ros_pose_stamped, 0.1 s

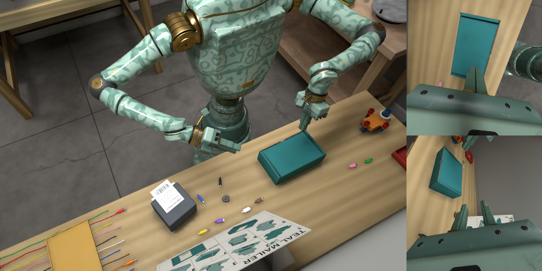R 416 -235 208, 59 74 -32, 37 10 92, 30. L 438 43 171, 20 -21 -96, -98 1 -21, 1. Base. Camera 791 -535 1027, -48 24 -84, 47 88 -2
right_pose: {position: {x: 0.4158, y: -0.2350, z: 0.2077}, orientation: {x: 0.356, y: 0.729, z: 0.570, w: 0.129}}
right_gripper: {position: 0.0299}
left_pose: {position: {x: 0.4384, y: 0.0431, z: 0.1715}, orientation: {x: 0.689, y: -0.710, z: 0.147, w: 0.001}}
left_gripper: {position: 0.0008}
base: {forward: 0.0000, left: 0.0000, turn_left: 0.000}

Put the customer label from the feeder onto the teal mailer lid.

right_pose: {position: {x: 0.4026, y: -0.2879, z: 0.1967}, orientation: {x: 0.368, y: 0.741, z: 0.545, w: 0.139}}
left_pose: {position: {x: 0.4582, y: 0.0733, z: 0.1645}, orientation: {x: 0.699, y: -0.704, z: 0.118, w: 0.038}}
left_gripper: {position: 0.0000}
